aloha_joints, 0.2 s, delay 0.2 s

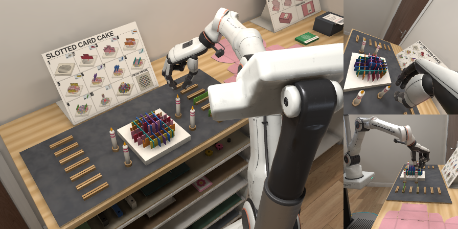R joints 24 30 74 19 89 -120, 690 -107 149, 5 10 -99, 54 83 11, 17, tips 21 47 176, 34 85 177, 9 86 177, -14 57 94, -30 55 84. Torso joints 440. Base. Camera -227 401 914, 67 -34 -66, -49 -87 -4
[0.427, 0.523, 1.298, 0.330, 1.551, -2.088, 0.12, 0.021, 0.047, 0.176, 0.034, 0.085, 0.177, 0.009, 0.086, 0.177, -0.014, 0.057, 0.094, -0.030, 0.055, 0.084, 0.440, 0.000, 0.000, 0.000]

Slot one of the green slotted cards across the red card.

[0.487, 0.456, 1.431, 0.456, 1.263, -1.863, 0.12, 0.021, 0.047, 0.176, 0.034, 0.085, 0.177, 0.009, 0.086, 0.177, -0.014, 0.057, 0.094, -0.029, 0.055, 0.084, 0.440, 0.000, 0.000, 0.000]
